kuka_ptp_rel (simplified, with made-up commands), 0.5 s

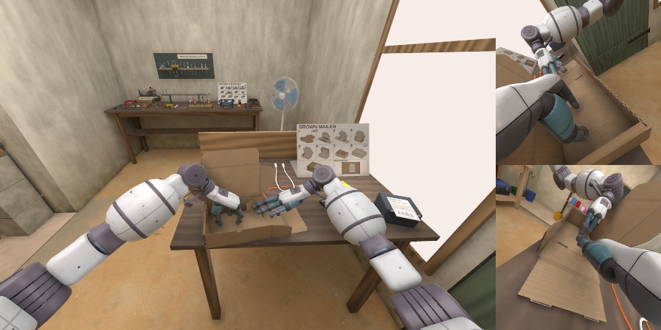R joints 68 25 -25 74 84 -89 -71, 777 -149 808, -1 22 -98, -4 97 22, 33, tips 72 128 91, 37 174 124, 8 189 126. L joints 75 35 -49 94 82 -75 -43, 719 75 844, 0 -1 -100, -9 100 -1, 30, tips 21 -23 153, 21 -93 155, 9 -54 93. Torso joints 435. Base. Head 0 31. Camera 223 0 1413, 85 0 -52, 0 -100 0

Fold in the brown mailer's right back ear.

R: PTP_REL {A1 -0.62, A2 0.75, A3 0.58, A4 0.86, A5 0.21, A6 0.04, A7 0.25}
R: GRIP(33.3)
R: SET_index({index_x -0.3, index_y -0.2, index_z 0.1})
R: SET_middle({middle_x -0.9, middle_y 0.4, middle_z 0.0})
L: PTP_REL {A1 -0.03, A2 0.04, A3 -0.01, A4 0.13, A5 -0.06, A6 0.01, A7 0.08}
L: GRIP(37.9)
L: SET_index({index_x 0.8, index_y -1.3, index_z -0.4})
